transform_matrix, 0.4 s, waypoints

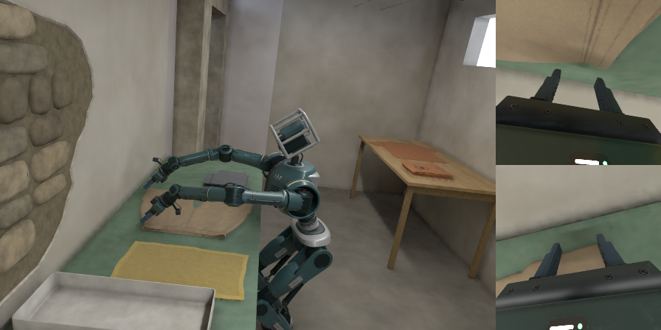R 768 -352 51, 69 -14 -71, -22 -98 -1, 62. L 740 47 48, 69 -15 -71, 21 98 1, 59. Base. Camera 589 1654 866, -18 -93 -31, -98 16 10
right matrix: 0.687 -0.217 0.694 0.768 -0.163 -0.976 -0.143 -0.352 0.708 -0.015 -0.706 0.051; gripper: 0.062
left matrix: -0.692 0.214 0.690 0.740 0.156 0.977 -0.147 0.047 -0.705 0.006 -0.709 0.048; gripper: 0.059
base: 0.000 0.000 0.000

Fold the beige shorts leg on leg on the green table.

right matrix: 0.686 -0.218 0.694 0.757 -0.164 -0.976 -0.144 -0.352 0.709 -0.015 -0.705 0.030
left matrix: -0.686 0.214 0.696 0.729 0.157 0.977 -0.145 0.042 -0.710 0.010 -0.704 0.027
